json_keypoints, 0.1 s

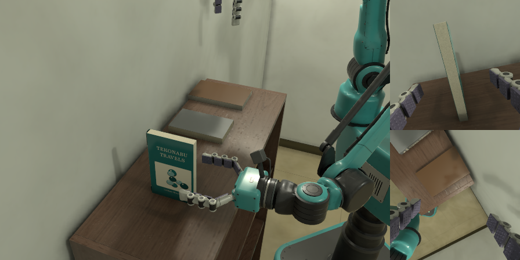R 460 -404 247, 0 0 -100, 0 -100 0, 116. L 770 76 85, 71 -70 -5, -70 -71 0, 116. Camera 993 644 639, -31 -76 -58, -93 38 0
{"right": {"points": [460.7, -403.7, 366.7, 460.5, -335.6, 246.8, 460.5, -471.6, 246.6]}, "left": {"points": [685.1, 159.9, 91.4, 722.2, 27.3, 84.8, 818.1, 123.7, 84.9]}}

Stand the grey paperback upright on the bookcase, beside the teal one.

{"right": {"points": [460.5, -403.6, 366.8, 460.3, -335.5, 246.9, 460.3, -471.5, 246.7]}, "left": {"points": [659.5, 174.5, 93.1, 695.4, 41.6, 84.7, 792.1, 137.2, 85.4]}}
